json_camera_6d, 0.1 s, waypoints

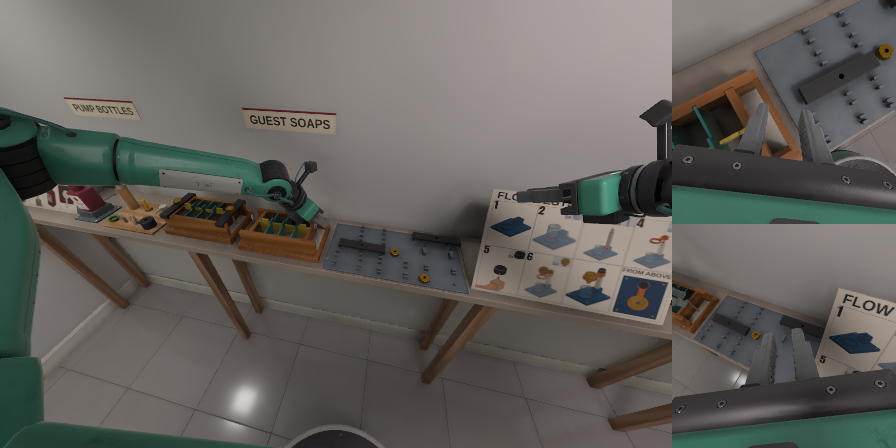R 359 -53 414, -29 -7 96, 94 -22 27, 18. L -48 -11 666, 43 40 81, 63 50 -59, 32. Base. Camera 1351, 0 -76 -65
{"right": {"position": [0.359, -0.053, 0.414], "rotation": [-0.197, -0.972, -0.125, 0.938, -0.224, 0.265], "gripper": 0.018}, "left": {"position": [-0.048, -0.011, 0.666], "rotation": [0.640, -0.767, 0.041, 0.634, 0.498, -0.591], "gripper": 0.032}, "base": [0.000, 0.000, 0.000]}

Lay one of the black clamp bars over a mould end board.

{"right": {"position": [0.359, -0.053, 0.414], "rotation": [-0.196, -0.973, -0.118, 0.938, -0.221, 0.265], "gripper": 0.018}, "left": {"position": [0.002, -0.004, 0.672], "rotation": [0.759, -0.636, -0.143, 0.371, 0.601, -0.708], "gripper": 0.032}, "base": [0.000, 0.001, 0.000]}
